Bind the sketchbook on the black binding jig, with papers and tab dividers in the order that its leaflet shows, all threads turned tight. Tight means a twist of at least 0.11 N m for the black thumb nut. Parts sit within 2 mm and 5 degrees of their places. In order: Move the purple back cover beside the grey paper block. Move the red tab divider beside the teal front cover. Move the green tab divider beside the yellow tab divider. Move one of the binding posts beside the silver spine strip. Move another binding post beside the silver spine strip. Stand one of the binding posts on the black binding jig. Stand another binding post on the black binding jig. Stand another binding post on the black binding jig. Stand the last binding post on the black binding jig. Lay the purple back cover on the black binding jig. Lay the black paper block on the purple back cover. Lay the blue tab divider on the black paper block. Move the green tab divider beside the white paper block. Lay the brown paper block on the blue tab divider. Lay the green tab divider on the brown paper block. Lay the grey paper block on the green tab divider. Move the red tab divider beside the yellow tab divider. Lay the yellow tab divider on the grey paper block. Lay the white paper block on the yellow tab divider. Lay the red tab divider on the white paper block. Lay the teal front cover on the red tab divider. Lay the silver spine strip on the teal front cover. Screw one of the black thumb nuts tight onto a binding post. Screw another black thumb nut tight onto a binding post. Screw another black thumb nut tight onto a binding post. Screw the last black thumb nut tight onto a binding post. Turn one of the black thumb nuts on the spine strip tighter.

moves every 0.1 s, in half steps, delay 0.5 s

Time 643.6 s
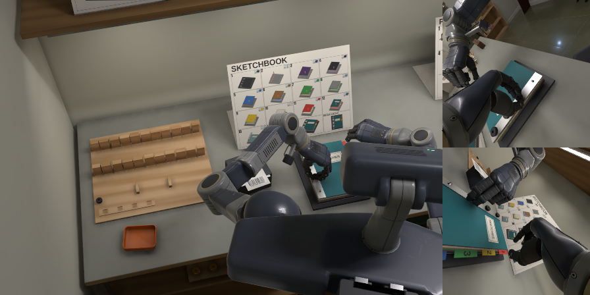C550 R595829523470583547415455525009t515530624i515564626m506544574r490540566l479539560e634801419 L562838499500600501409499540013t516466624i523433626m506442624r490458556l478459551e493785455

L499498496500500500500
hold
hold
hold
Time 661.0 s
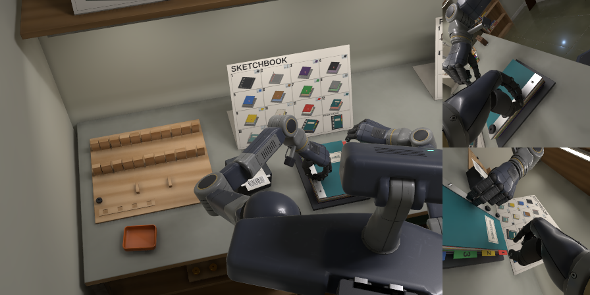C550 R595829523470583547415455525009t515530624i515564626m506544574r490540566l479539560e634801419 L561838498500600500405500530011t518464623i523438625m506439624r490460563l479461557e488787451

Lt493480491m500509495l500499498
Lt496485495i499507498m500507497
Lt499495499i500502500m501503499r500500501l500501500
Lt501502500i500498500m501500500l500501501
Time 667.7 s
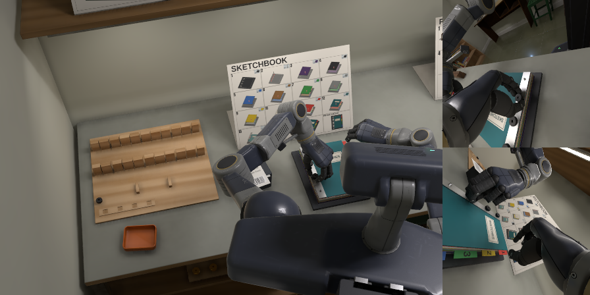C550 R595829523470583547415454525009t515530624i515564626m506544574r490540566l479539560e634801419 L562838498500600500423500563017t519468624i523437625m506436625r490458556l478458551e497782458

L499500496
hold
Lt499502500i500499500m500499500r500502502l500501502
Lt498503500i500498500r500501506l500502505
Lt497503500r500501505l500501504
hold
L500498498500496500500r500500502l500500502
L500498498500484500500r500500502e488500496
L501498496500452500500r500500502
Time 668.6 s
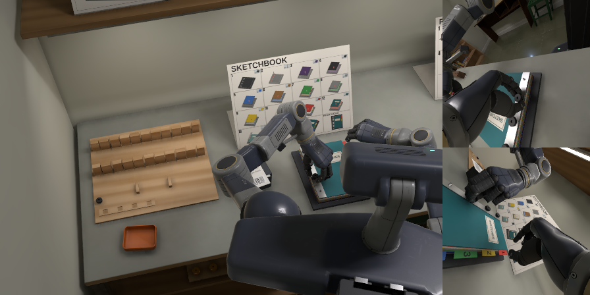C550 R595829523470583547415454525009t515530624i515564626m506544574r490540566l479539560e634801419 L562838498500600500423500563019t518469624i523436625m506435625r490459557l478459552e496782458

L499496496500422500500r500500502l501500502
L499498496500408500500r500500502e434536445
L501500496500412500500r500500502
L503498496500446498500r500500502l500501501
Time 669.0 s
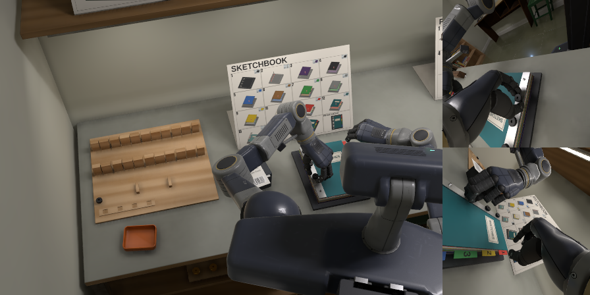C550 R595829523470583547415454525009t515530624i515564626m506544574r490540566l479539560e634801419 L562838498500600500421500561022t516471624i523435625m506435625r490460562l478460556e495782457

hold
L500500498500498500500
hold
Lt499498500i500503500m500503500
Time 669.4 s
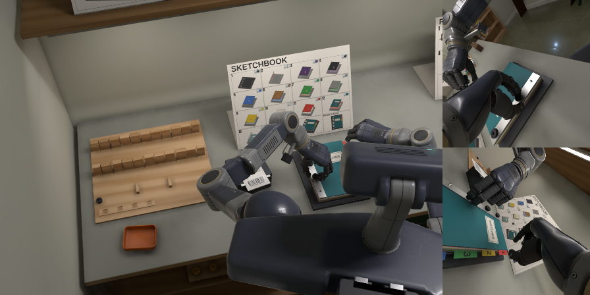C550 R595829523470583547415454525009t515530624i515564626m506544574r490540566l479539560e634801419 L561838498499600500400499508022t516472624i523435625m506435625r490460565l479460559e482789446

Lt499497500i500504500m500504500
L501498496500502500500i500504500
L500498498500504500500t500497500i500504500m500501500
L500500498500508500500t500498501m500499500
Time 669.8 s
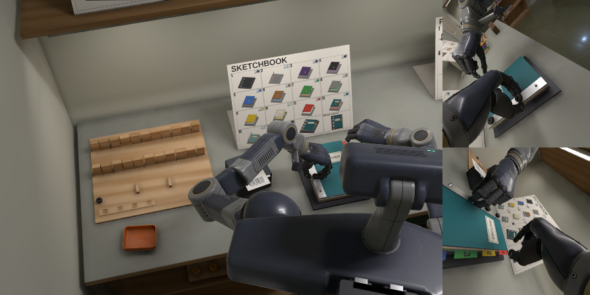C550 R595829523470583547415454525009t515530624i515564626m506544574r490540566l479539560e634801419 L562838498500600500400500492022t516472624i523435625m506435625r490460566l478461559e480790445

L500500498500512500500t500497501i501500500
L500498498500520500500t501496499i500503499m500503499r500500499
L500498498502548502500t502484494i498509497m500509497r500500497l501499498
L500500498502574502500t503476489i497514494m500514494
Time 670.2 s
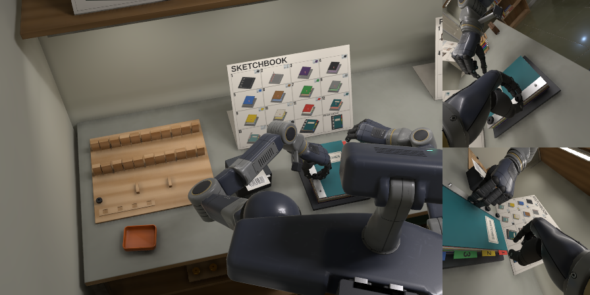C550 R595829523470583547415455525009t515530624i515564626m506544574r490540566l479539560e634801419 L562838497500600500400500493016t515469624i523438625m506437625r490460566l478461559e481790445

L502498500500584500500t502479491i498513495m500512495r500500497l501499497e566458559
L502498498498580500500t500479491i498514495r500500497
L500496498500550500500t497478491i498515495r500500497l500500498
L499496496500518500500t494478491r500500497l500500498
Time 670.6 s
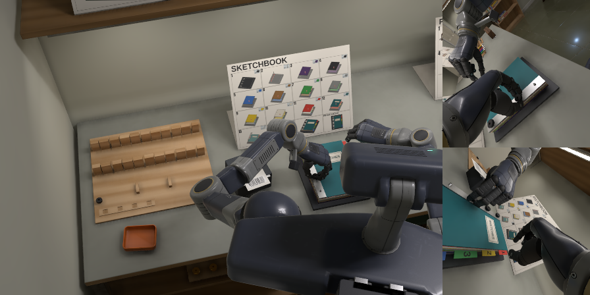C550 R595829523470583547415455525009t515530624i515564626m506544574r490540566l479539560e634801419 L561838498500600500400500507014t515467624i524439625m506437625r490460566l478461559e484788449

Lt492479492i497514495m499508497r500500497l500500498
Lt492481492i498510496m499508497l500499498
Lt492483493i498508497m500507497r500499497l500499498
Lt492485494m501507497l500499498
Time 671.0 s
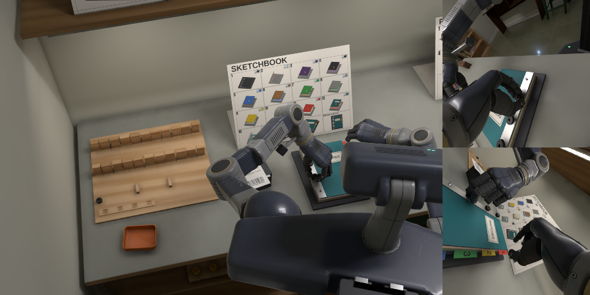C550 R595829523470583547415454525009t515530624i515564626m506544574r490540566l479539560e634801419 L562838498500600500421500561009t522465623i524440625m506441624r490460562l479460556e496781458

L502498500t492487495i499506498l500499498
Lm500508497r499499499
L500498500t492488495i499505498
Lr499499499
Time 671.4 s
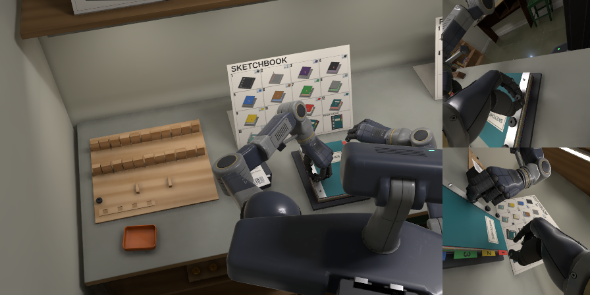C550 R595829523470583547415455525009t515530624i515564626m506544574r490540566l479539560e634801419 L562838498500600500423500563009t519465623i524442625m505440625r490460559l479460553e496781458

hold
Lt493484494i499507498m500510496r500499499
L500498498502498500500t497492497i499503499m500505498
L500498498502492500500t501500500i499500500m500501500r500500501
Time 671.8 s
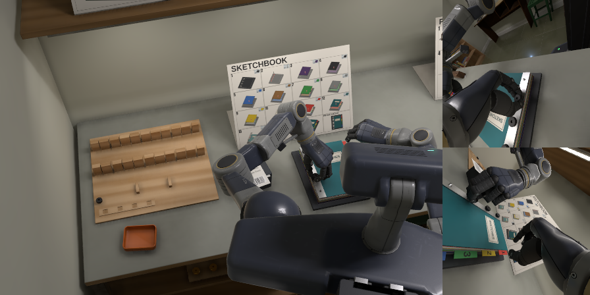C550 R595829523470583547415454525009t515530624i515564626m506544574r490540566l479539560e634801419 L562838498500600500423500563010t517465623i524442625m506439625r490458557l478458551e497781458

L500498498500466500500t500502500i500498500m500498500r500501500
L498498498500428500500t500503500i500497500m500497500e441528460
L498498498500402500500m500497500
L499498496502394500500
L501500494500396500500e460552433
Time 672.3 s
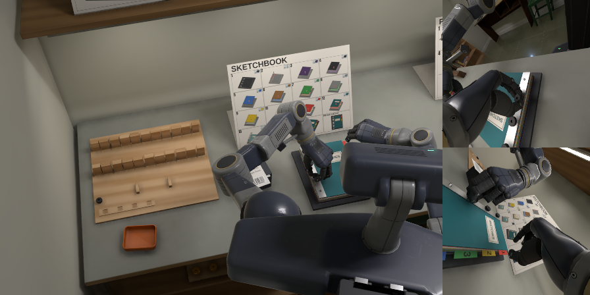C550 R595829523470583547415454525009t515530624i515564626m506544574r490540566l479539560e634801419 L562838498500600501421500561012t517466623i524441625m505438625r490458556l478458551e496781458

L503500496500400498500
L502500498500416498500
L500498500500454500500i500501499
L500498500500486500500
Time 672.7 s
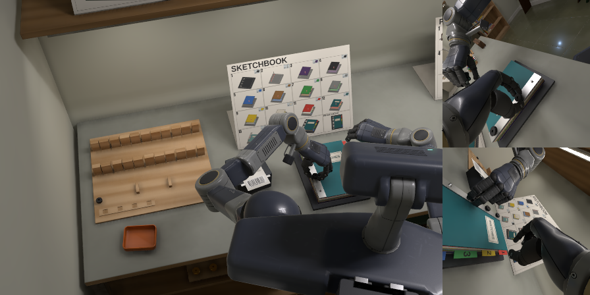C550 R595829523470583547415454525009t515530624i515564626m506544574r490540566l479539560e634801419 L561838498499600500400499500018t517469623i524437625m505435626r490458556l478458551e482789446

L500500498
hold
Lt498498501i500497501m501505500r500501510l501503509
hold
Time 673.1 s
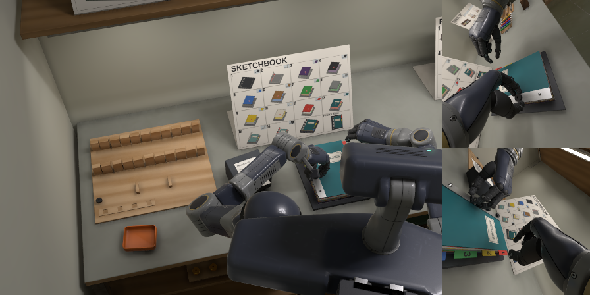C550 R595829523470583547415454525009t515530624i515564626m506544574r490540566l479539560e634801419 L562838498500600500417500445018t517469623i524438625m505435625r490458556l478458551e479797437

Lt498498501i500497501m501505500
Lt499499500i499500500m500501499l500500502
Lt501487495i499507498m499507496r500500499l500499498
Lt502476490i498513496m499512494r500500497l501500497
